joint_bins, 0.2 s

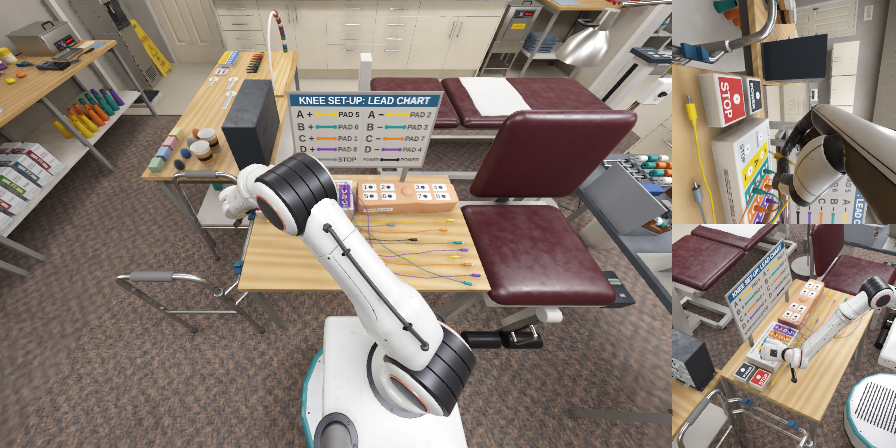R joints -47 50 86 113 -63 -93, 682 344 148, 35 -67 -66, 91 40 8, 0, tips 25 53 154, 26 78 156, 9 64 89, -14 62 79, -31 59 72. Torso joints 567. Base. Head 0 54. Camera 14 159 864, 58 0 -81, 0 -100 0

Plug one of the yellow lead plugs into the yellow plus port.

132 142 116 116 115 117 0 128 128 128 128 128 128 128 128 128 128 128 128 128 128 128 128 128 128 128 128 128
